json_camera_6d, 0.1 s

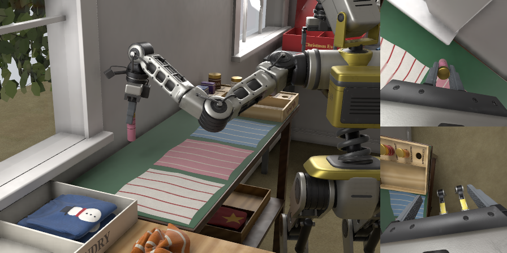R 501 -301 2034, -1 94 34, 100 1 -2, 110. L -185 -26 1619, -19 92 34, 3 -34 94, 25. Base. Camera 678, 1 -94 -34
{"right": {"position": [0.501, -0.301, 2.034], "rotation": [0.021, -0.341, 0.940, 1.000, 0.014, -0.017], "gripper": 0.110}, "left": {"position": [-0.185, -0.026, 1.619], "rotation": [-0.981, -0.188, -0.037, 0.029, -0.338, 0.941], "gripper": 0.025}, "base": [0.000, 0.000, 0.000]}

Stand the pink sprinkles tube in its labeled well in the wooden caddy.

{"right": {"position": [0.501, -0.301, 2.034], "rotation": [0.021, -0.341, 0.940, 1.000, 0.015, -0.017], "gripper": 0.110}, "left": {"position": [-0.176, -0.051, 1.666], "rotation": [-0.977, -0.210, 0.037, 0.108, -0.339, 0.934], "gripper": 0.021}, "base": [0.000, 0.000, 0.000]}
